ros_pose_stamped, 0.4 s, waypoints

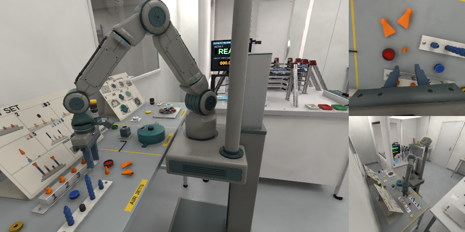R 401 330 62, 0 -1 -100, -30 95 -1, 37. Base. Camera -36 757 420, 26 -90 -35, -96 -26 -5
pose: {position: {x: 0.4010, y: 0.3302, z: 0.0622}, orientation: {x: 0.153, y: -0.988, z: 0.005, w: 0.002}}
gripper: {position: 0.0371}
base: {forward: 0.0000, left: 0.0000, turn_left: 0.000}

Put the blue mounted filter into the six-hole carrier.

pose: {position: {x: 0.4082, y: 0.4352, z: 0.0438}, orientation: {x: 0.269, y: -0.963, z: 0.004, w: 0.001}}
